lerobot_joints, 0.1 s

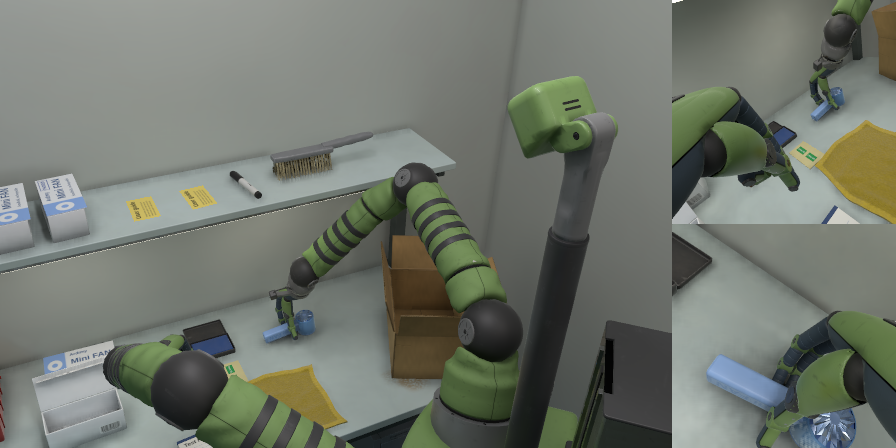R joints 49 52 27 98 -112 38 102, 612 -520 26, -10 10 -99, 70 -70 -14, 41, tips 15 7 146, 23 64 144, 6 63 144. L joints -6 56 11 83 -141 -37 92, 654 -92 222, -17 -31 -94, -32 92 -25, 0, tips 16 -41 145, 14 -54 147, 7 -33 80. Torso joints 533. Camera 14 813 1283, 28 -80 -53, -94 -34 1
{"right_j1.pos": 49.2, "right_j2.pos": 52.1, "right_j3.pos": 26.6, "right_j4.pos": 98.4, "right_j5.pos": -112.3, "right_j6.pos": 37.7, "right_j7.pos": 102.3, "right_grip.pos": 35, "right_thumb_x.pos": 15.3, "right_thumb_y.pos": 7.4, "right_thumb_z.pos": 146.2, "right_index_x.pos": 23.0, "right_index_y.pos": 64.0, "right_index_z.pos": 143.6, "right_middle_x.pos": 5.7, "right_middle_y.pos": 63.2, "right_middle_z.pos": 143.8, "left_j1.pos": -6.1, "left_j2.pos": 56.4, "left_j3.pos": 10.8, "left_j4.pos": 82.8, "left_j5.pos": -140.7, "left_j6.pos": -37.5, "left_j7.pos": 92.1, "left_grip.pos": 0, "left_thumb_x.pos": 15.9, "left_thumb_y.pos": -41.2, "left_thumb_z.pos": 144.7, "left_index_x.pos": 13.9, "left_index_y.pos": -54.2, "left_index_z.pos": 146.7, "left_middle_x.pos": 7.0, "left_middle_y.pos": -33.0, "left_middle_z.pos": 79.6, "t1.pos": 533.0}

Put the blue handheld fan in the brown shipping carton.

{"right_j1.pos": 49.2, "right_j2.pos": 52.1, "right_j3.pos": 26.6, "right_j4.pos": 98.4, "right_j5.pos": -112.3, "right_j6.pos": 37.7, "right_j7.pos": 102.3, "right_grip.pos": 32, "right_thumb_x.pos": 15.3, "right_thumb_y.pos": 7.0, "right_thumb_z.pos": 146.1, "right_index_x.pos": 23.1, "right_index_y.pos": 60.0, "right_index_z.pos": 143.6, "right_middle_x.pos": 6.2, "right_middle_y.pos": 60.7, "right_middle_z.pos": 143.8, "left_j1.pos": -6.1, "left_j2.pos": 56.4, "left_j3.pos": 10.8, "left_j4.pos": 82.8, "left_j5.pos": -140.7, "left_j6.pos": -37.4, "left_j7.pos": 92.1, "left_grip.pos": 0, "left_thumb_x.pos": 13.3, "left_thumb_y.pos": -36.0, "left_thumb_z.pos": 143.8, "left_index_x.pos": 14.0, "left_index_y.pos": -52.6, "left_index_z.pos": 146.1, "left_middle_x.pos": 6.9, "left_middle_y.pos": -33.9, "left_middle_z.pos": 80.5, "t1.pos": 533.0}
